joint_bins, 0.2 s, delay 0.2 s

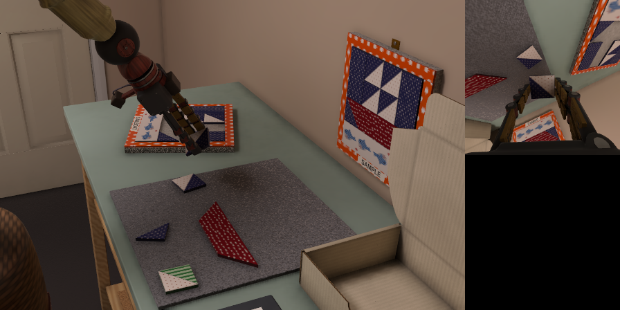R joints -14 -14 36 116 -1 9 32, 546 127 129, 53 13 -84, 22 93 29, 56. Torso joints 119. Base. Camera 271 -937 653, 29 84 -46, 95 -32 0

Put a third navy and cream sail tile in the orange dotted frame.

120 136 127 119 118 129 116 90 128 128 128 128
